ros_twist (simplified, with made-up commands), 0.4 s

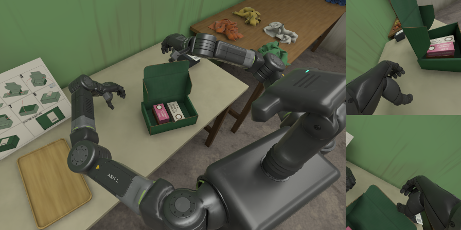R 599 -38 1121, 37 5 -93, 92 13 38, 29, tips 15 25 124, 21 69 125, 4 69 125, -12 69 122, -27 72 109. L 635 197 894, -6 -16 -99, -52 85 -11, 62, tips 15 -8 124, 21 -85 125, 4 -86 125, -12 -86 122, -28 -89 109. Base. Camera -15 330 1644, 49 -36 -79, -48 -87 10

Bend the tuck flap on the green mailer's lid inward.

right_twist: {linear: {x: 0.002, y: 0.000, z: -0.071}, angular: {x: -0.01, y: 0.04, z: 0.00}}
right_gripper: {position: 0.029}
right_thumb: {thumb_x: 0.000, thumb_y: 0.000, thumb_z: 0.000}
right_index: {index_x: 0.000, index_y: 0.000, index_z: 0.000}
right_middle: {middle_x: 0.000, middle_y: 0.000, middle_z: 0.000}
right_ring: {ring_x: 0.000, ring_y: 0.000, ring_z: 0.000}
right_little: {little_x: 0.000, little_y: 0.000, little_z: 0.000}
left_twist: {linear: {x: 0.001, y: -0.001, z: 0.000}, angular: {x: 0.00, y: 0.00, z: 0.00}}
left_gripper: {position: 0.062}
left_thumb: {thumb_x: 0.000, thumb_y: 0.000, thumb_z: 0.000}
left_index: {index_x: 0.000, index_y: 0.000, index_z: 0.000}
left_middle: {middle_x: 0.000, middle_y: 0.000, middle_z: 0.000}
left_ring: {ring_x: 0.000, ring_y: 0.000, ring_z: 0.000}
left_little: {little_x: 0.000, little_y: 0.000, little_z: 0.000}
cmd_vel: {linear: {x: 0.000, y: 0.000}, angular: {z: 0.000}}
